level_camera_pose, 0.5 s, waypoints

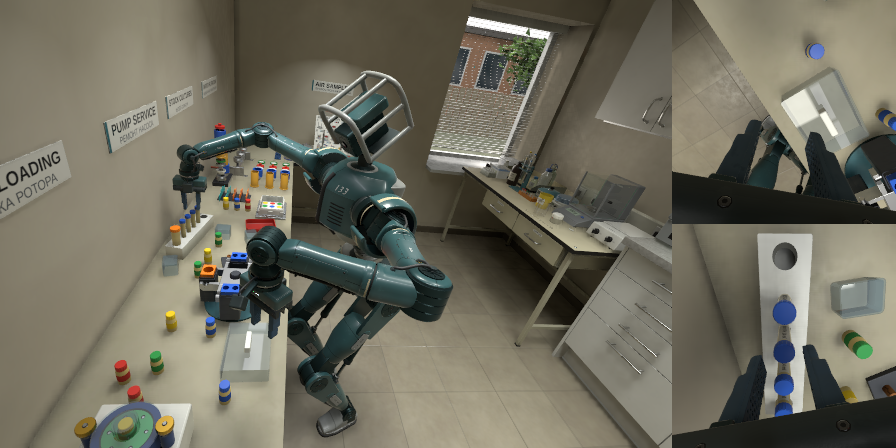R -481 617 1134, 0 100 0, 99 0 15, 37. L -80 548 509, 1 100 1, -79 0 61, 44. Base. Camera 762, 7 48 88, 99 -14 0
R380654533500600500599500515037 L480637377501600501421500561044 B500500500

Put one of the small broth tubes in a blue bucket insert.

R380660534500600500599500515017
